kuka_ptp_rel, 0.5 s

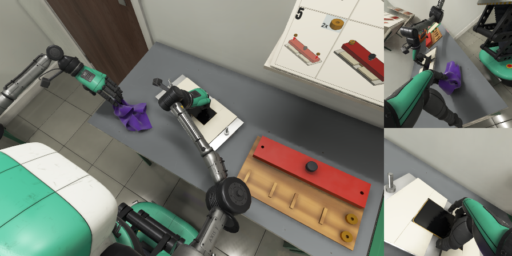R joints 78 6 -66 80 23 -95 73, 617 42 29, 1 0 -100, 96 -26 1, 53, tips 15 0 124, 15 92 126, 6 44 70, -10 41 61, -22 40 55. L joints 39 81 -19 98 118 -84 -74, 456 367 81, 4 -1 -100, -8 100 -1, 96, tips 15 12 123, 22 -106 124, 4 -106 125, -13 -107 122, -28 -105 102. Torso joints 151. Base. Camera 250 -245 783, 33 31 -89, 52 -85 -10

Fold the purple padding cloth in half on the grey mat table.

R: PTP_REL {A1 2.44, A2 -0.58, A3 2.26, A4 0.86, A5 1.32, A6 -3.34, A7 -1.60}
R: GRIP(53.6)
R: SET_index({index_x 0.0, index_y 1.1, index_z 0.0})
R: SET_middle({middle_x 0.0, middle_y 0.0, middle_z 1.0})
R: SET_ring({ring_x 0.0, ring_y -0.1, ring_z 2.6})
R: SET_little({little_x -0.2, little_y -0.1, little_z 1.5})
L: PTP_REL {A1 0.06, A2 -0.08, A3 -0.02, A4 -0.03, A5 -0.07, A6 -0.05, A7 0.03}
L: GRIP(95.7)
